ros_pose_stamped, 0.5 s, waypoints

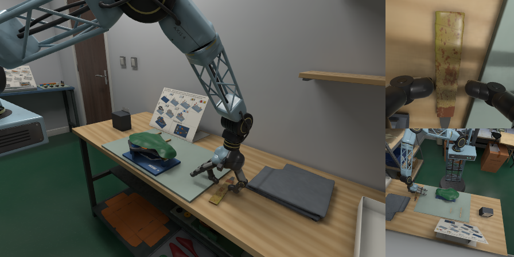R 587 -488 25, -1 8 -100, -1 100 8, 39, tips 0 -33 158, 30 125 157, 0 30 160, -30 124 157. Base. Camera -36 -726 514, 79 50 -36, 55 -84 4
pose: {position: {x: 0.5873, y: -0.4876, z: 0.0250}, orientation: {x: 0.004, y: -0.999, z: -0.040, w: 0.004}}
gripper: {position: 0.0392}
thumb: {thumb_x: 0.0000, thumb_y: -0.0328, thumb_z: 0.1577}
index: {index_x: 0.0303, index_y: 0.1247, index_z: 0.1567}
middle: {middle_x: 0.0000, middle_y: 0.0297, middle_z: 0.1597}
ring: {ring_x: -0.0303, ring_y: 0.1242, ring_z: 0.1573}
base: {forward: 0.0000, left: 0.0000, turn_left: 0.000}

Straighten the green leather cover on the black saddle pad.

pose: {position: {x: 0.5812, y: -0.4719, z: 0.0882}, orientation: {x: -0.024, y: -0.998, z: -0.054, w: 0.002}}
gripper: {position: 0.0399}
thumb: {thumb_x: 0.0000, thumb_y: -0.0327, thumb_z: 0.1577}
index: {index_x: 0.0303, index_y: 0.1246, index_z: 0.1568}
middle: {middle_x: 0.0000, middle_y: 0.0301, middle_z: 0.1598}
ring: {ring_x: -0.0303, ring_y: 0.1245, ring_z: 0.1570}
base: {forward: 0.0001, left: 0.0000, turn_left: 0.000}
